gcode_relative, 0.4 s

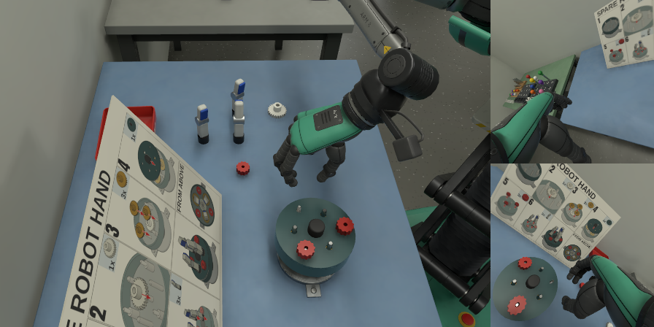R 495 -226 143, 0 -1 -100, 76 -65 0, 31, tips 15 24 124, 24 70 125, 7 70 125, -10 40 66, -21 39 60. L 542 178 241, 0 0 -100, -100 0 0, 96, tips 15 12 123, 21 -106 124, 4 -106 125, -12 -107 122, -28 -104 102. Base. Camera 849 8 686, -42 -46 -78, -75 66 2

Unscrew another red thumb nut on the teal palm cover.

T1 G91 G1 X-0.5 Y74.3 Z-5.0 A0.4 B-0.3 C-24.2 S31.1
